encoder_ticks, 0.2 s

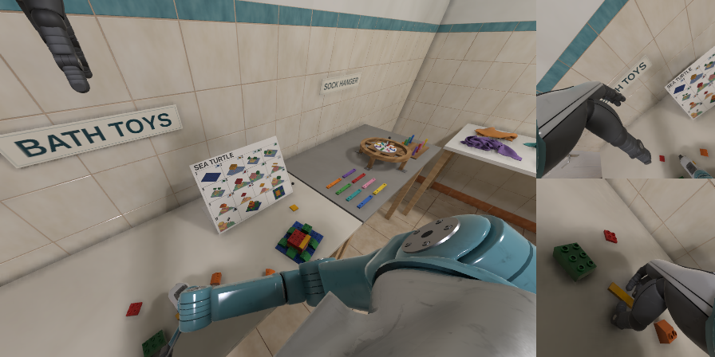R joints 26 10 -64 94 -6 -73 56, 406 15 -5, 0 0 -100, 98 19 0, 14, tips 17 26 106, 17 68 107, 6 43 75. L joints 122 -5 -57 62 64 -114 59, 472 -32 599, 0 0 -100, -100 0 0, 96, tips 15 12 123, 21 -106 124, 4 -106 125. Torso joints 386. Base. Camera 110 -55 635, 61 -50 -62, -63 -77 0
2349,2159,1322,3116,1980,1221,2688,14,17,26,106,17,68,107,6,43,75,3433,1994,1397,2756,2778,751,2716,96,15,12,123,21,-106,124,4,-106,125,386,0,0,2048

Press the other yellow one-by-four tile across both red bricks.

2348,2159,1322,3115,1981,1221,2687,14,17,26,106,17,67,108,6,43,75,3433,1994,1397,2755,2778,752,2715,96,15,12,123,21,-106,124,4,-106,125,385,0,0,2048
